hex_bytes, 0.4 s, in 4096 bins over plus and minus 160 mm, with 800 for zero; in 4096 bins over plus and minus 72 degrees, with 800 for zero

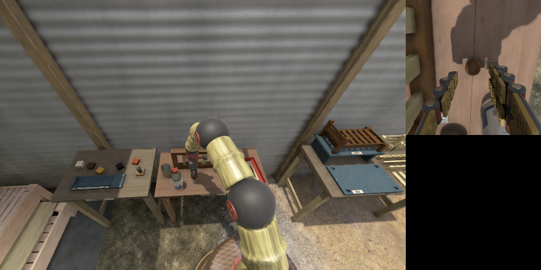R -60 1001 580, 0 100 0, 14 0 -99, 46. Camera 1082, 0 73 68, 100 0 0

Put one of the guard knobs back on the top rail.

7FA7FE829800800800A7A
